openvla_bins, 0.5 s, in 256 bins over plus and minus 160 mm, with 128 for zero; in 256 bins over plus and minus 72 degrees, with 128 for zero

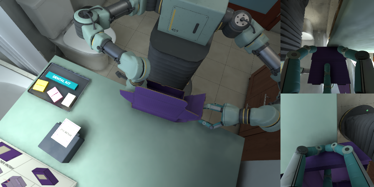R -20 7 783, -4 40 92, 87 -44 23, 5, tips 0 -12 141, 8 -3 139, -9 7 140. L 277 84 736, -78 -3 62, -3 100 1, 64, tips 0 40 147, 35 -20 146, -34 -20 147. Base. Camera 745, 4 -40 -92

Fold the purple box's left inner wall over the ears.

128 128 128 128 128 128 6 128 128 129 128 129 128 128 128 128 101 130 121 129 129 135 115 128 128 128 128 128 128 128 127 128 128 128 128
